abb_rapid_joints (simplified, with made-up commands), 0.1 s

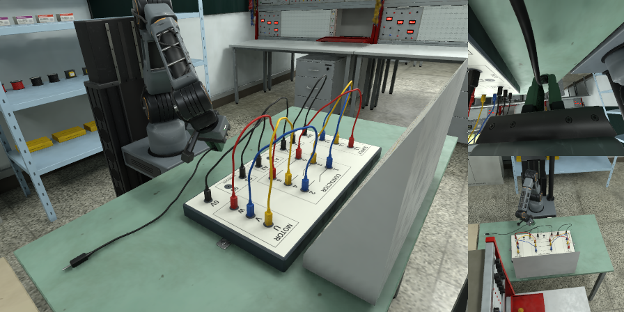R joints 24 11 119 25 76 36, 372 -55 83, -18 53 -83, -95 -32 0, 12. Torso joints 341. Base. Camera 906 -589 431, -59 66 -46, 76 64 -5
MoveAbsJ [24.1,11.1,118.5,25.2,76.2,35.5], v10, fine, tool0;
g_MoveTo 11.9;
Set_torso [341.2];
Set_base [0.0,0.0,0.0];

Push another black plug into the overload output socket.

MoveAbsJ [22.5,9.0,117.8,18.9,74.7,34.2], v300, fine, tool0;
g_MoveTo 0.0;
